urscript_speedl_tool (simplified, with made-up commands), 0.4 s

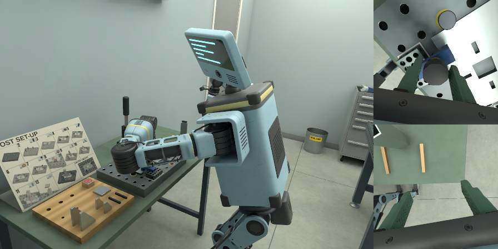R 176 512 1613, -13 99 4, 31 0 95, 81. L -153 645 1145, 0 100 0, -28 0 96, 45. Base. Camera 719, 2 35 94, 100 -6 0

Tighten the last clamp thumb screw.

right: speedl(in_tool([0.000, 0.000, 0.000, 0.00, 0.00, 0.00]), a=5)
right: rq_move(67)
left: speedl(in_tool([0.000, 0.000, 0.000, -0.01, 0.00, -0.31]), a=5)
left: rq_move(196)
set_base([0.000, 0.000, 0.000])
